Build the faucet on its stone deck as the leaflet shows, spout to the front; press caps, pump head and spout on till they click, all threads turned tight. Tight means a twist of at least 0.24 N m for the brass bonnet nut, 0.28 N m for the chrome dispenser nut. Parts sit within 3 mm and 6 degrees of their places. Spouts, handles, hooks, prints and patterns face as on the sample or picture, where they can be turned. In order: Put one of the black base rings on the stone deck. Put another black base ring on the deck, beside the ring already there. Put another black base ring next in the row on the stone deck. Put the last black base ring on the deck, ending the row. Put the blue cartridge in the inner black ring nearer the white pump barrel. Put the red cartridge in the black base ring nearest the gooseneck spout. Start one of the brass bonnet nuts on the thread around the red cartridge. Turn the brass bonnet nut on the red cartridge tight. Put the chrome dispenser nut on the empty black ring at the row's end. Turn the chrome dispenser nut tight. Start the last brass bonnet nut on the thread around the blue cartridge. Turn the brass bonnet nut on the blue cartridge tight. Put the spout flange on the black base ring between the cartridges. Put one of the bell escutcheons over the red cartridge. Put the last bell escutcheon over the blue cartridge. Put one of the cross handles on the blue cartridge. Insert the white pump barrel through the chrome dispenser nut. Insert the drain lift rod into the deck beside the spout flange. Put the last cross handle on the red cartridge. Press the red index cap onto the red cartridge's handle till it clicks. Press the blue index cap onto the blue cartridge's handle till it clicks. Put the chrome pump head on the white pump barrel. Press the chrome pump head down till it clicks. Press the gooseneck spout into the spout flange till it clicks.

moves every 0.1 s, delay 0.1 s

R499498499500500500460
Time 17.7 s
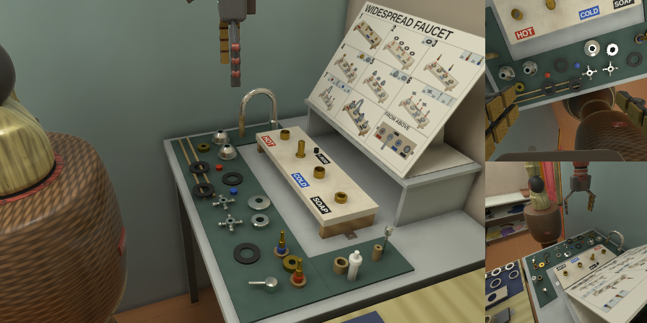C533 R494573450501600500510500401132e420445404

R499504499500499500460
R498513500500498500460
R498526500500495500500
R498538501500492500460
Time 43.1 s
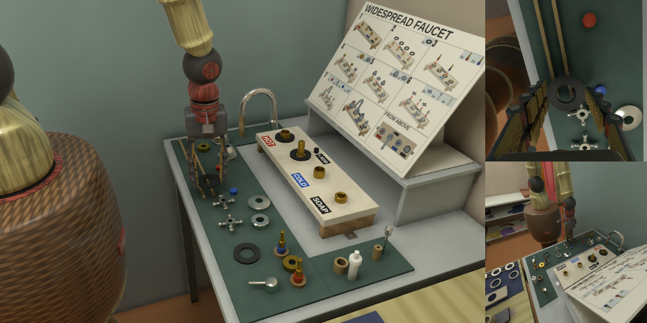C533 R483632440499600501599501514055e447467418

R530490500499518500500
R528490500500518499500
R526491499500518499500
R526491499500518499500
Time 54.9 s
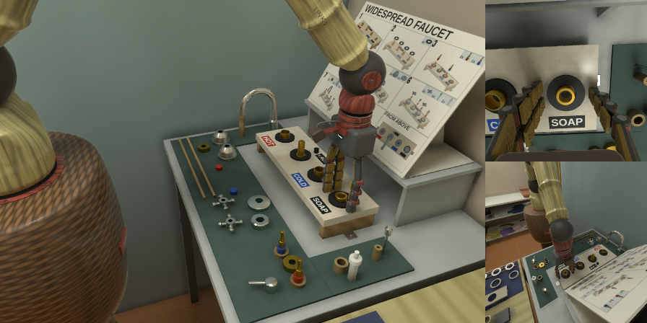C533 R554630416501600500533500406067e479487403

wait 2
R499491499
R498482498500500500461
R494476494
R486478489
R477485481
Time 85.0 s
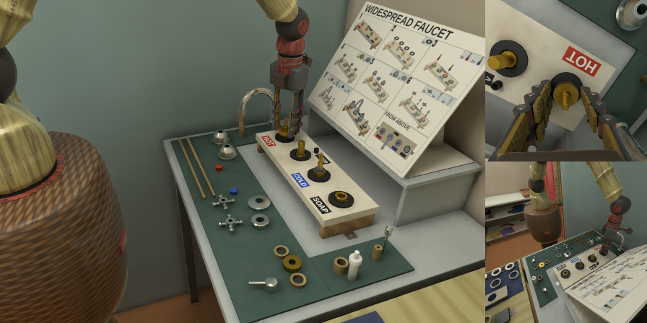C533 R529625487500600500418500557044e464487439

R499498499500459500500
R499498499501450500500
R499498499501447500500
R499498498501446500500
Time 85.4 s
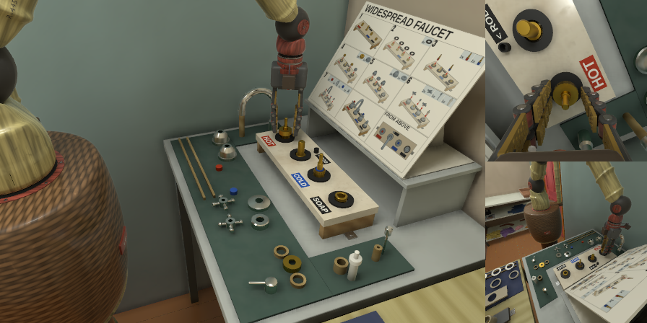C533 R529625487500600501400500501044e464487439

R499498499501446500500
R499498499500446500500
R499498499500446500500
R499498499501446500500
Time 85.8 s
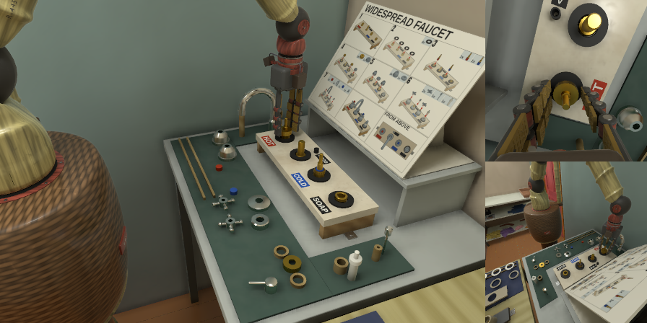C533 R529625487500600500431500428044e464487439

R500498499501446500500
R500498498500446500500
R499498498500446500500
R499498499501446500500
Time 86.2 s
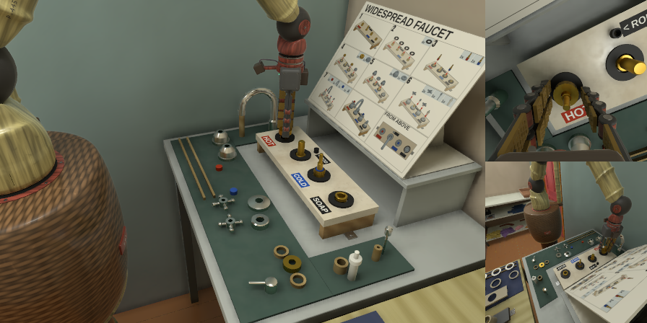C533 R529625487499600500514500401044e464487439

R499498499501446500500
R499498499500446500500
R499498499500446500500
R499498499501446500500
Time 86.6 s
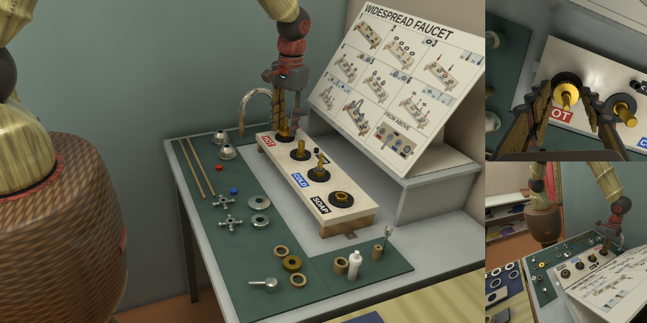C533 R529625487499600500582501442044e464487439

R499498499501446500500
R499498499500446500500
R499498499500446500500
R499498499501446500500
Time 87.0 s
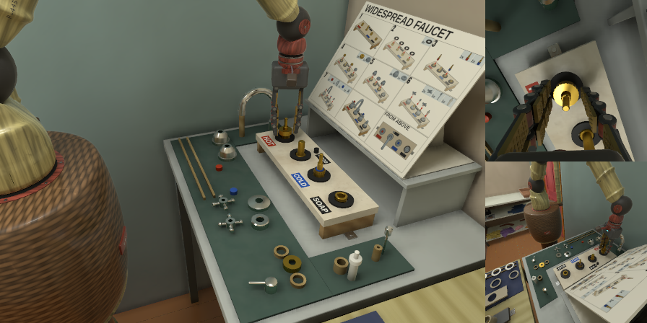C533 R529624487499600499600501509044e464487439

R499498499501446500500
R499498499501446500500
R499498499500446500500
R499498499500446500500
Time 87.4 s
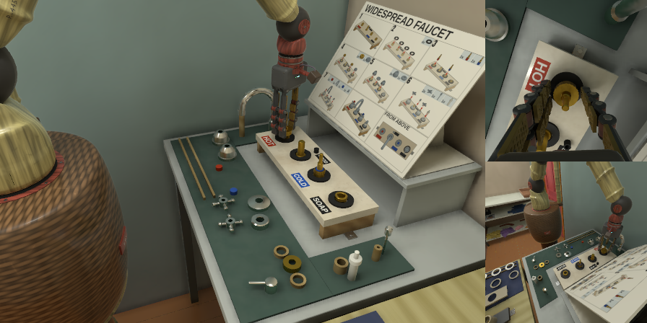C533 R529624487500600500562501579044e464487439

R499498499501446500500
R499498499501448500487
R499498498501456500500
R499498499501465500500
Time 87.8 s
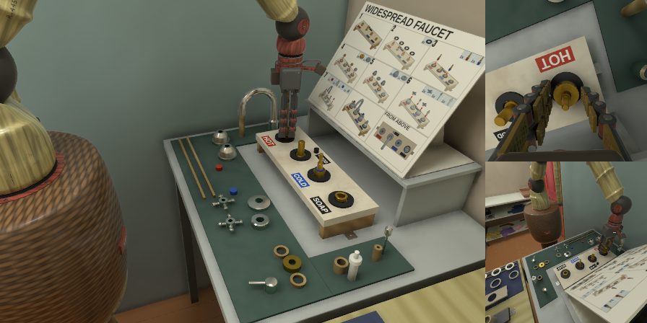C533 R529624487500600500482500598044e464487439

R499498499500480500500
hold
hold
hold
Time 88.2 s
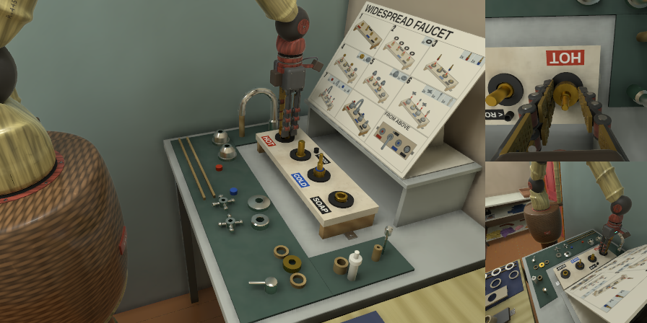C533 R529624487500600500464500593035e464487439

hold
R499498499500500500494
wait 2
R499498499500514500500
R499498499500529499500
R499498498500541499500
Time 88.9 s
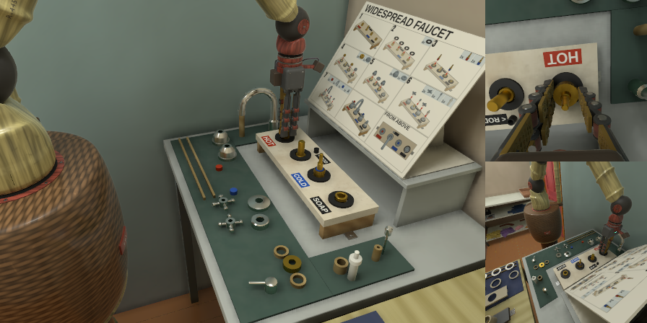C533 R529624487500600500485500599034e464487439

R499498498499549499500
R499498498499553500500
R499498498499554500500
R499498498499554500500
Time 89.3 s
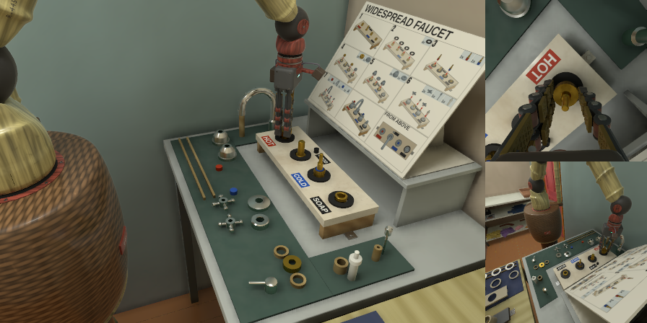C533 R529625487500600500558500582034e464487439

R499498498499554500500
R499498498498554500500
R499498498498554500500
R499498498499554500500
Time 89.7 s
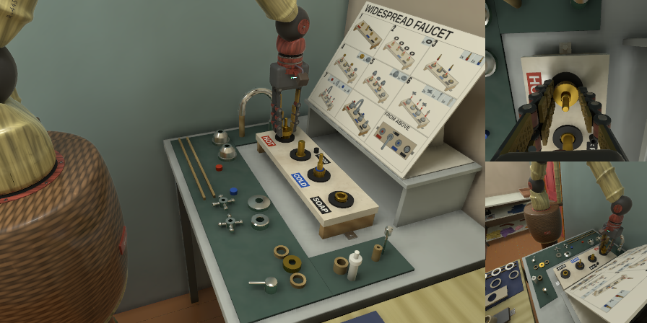C533 R530625487500600499599500515034e464488439

R498498498499554500500
R498498498499554500500
R498498498499554500500
R498498498499554500500
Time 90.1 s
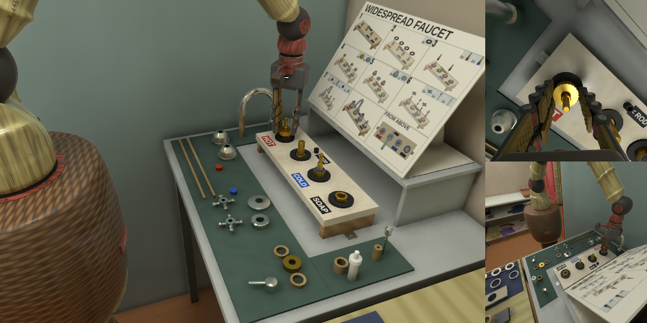C533 R530625487499600499579500439034e464488439

R498498499499554499500
R498498499499554499500
R498498499499554499500
R498498499499554500500
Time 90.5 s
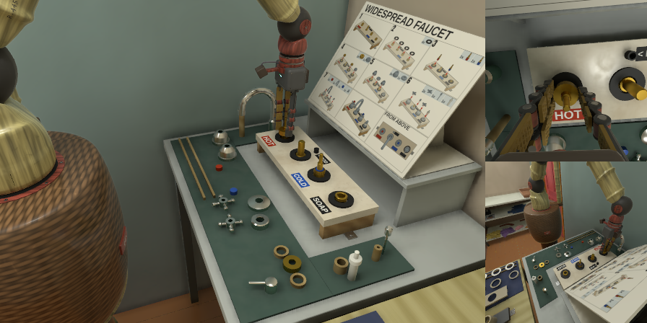C533 R530625487499600500510500401034e465488439

R498498499499554500500
R499499499499555500500
R499499499499555500500
R499499499498554500500
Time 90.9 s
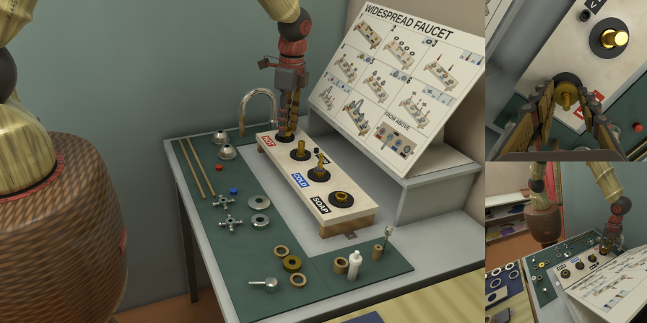C533 R529625487499600501434500425034e465488439

R499499499498554500500
R499499499499554500500
R499499499499554500500
R499499499499554500500
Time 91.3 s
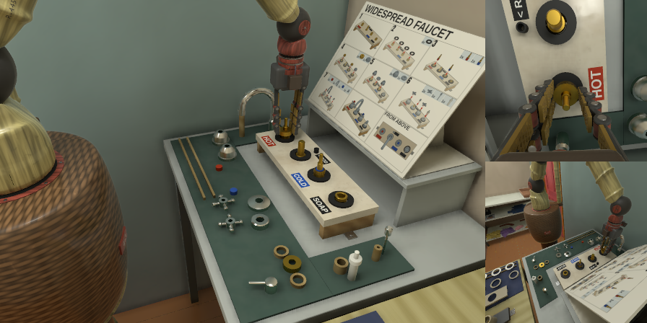C533 R529625487499600501401499485034e464488439

R499499499499553500510
R499499499499545499509
R499499499499535499500
R499498499500520500500
